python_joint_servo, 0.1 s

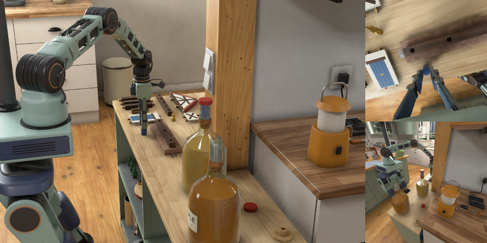R joints -53 71 -1 60 1 49 52, 419 506 57, 0 0 -100, -1 -100 0, 23. Torso joints 405. Base. Camera 38 -1557 946, 24 89 -39, 97 -26 0
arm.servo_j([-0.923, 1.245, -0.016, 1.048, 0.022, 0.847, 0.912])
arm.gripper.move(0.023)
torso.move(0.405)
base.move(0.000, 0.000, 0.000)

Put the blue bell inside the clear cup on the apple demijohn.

arm.servo_j([-0.921, 1.209, -0.017, 1.077, 0.022, 0.852, 0.910])
arm.gripper.move(0.020)
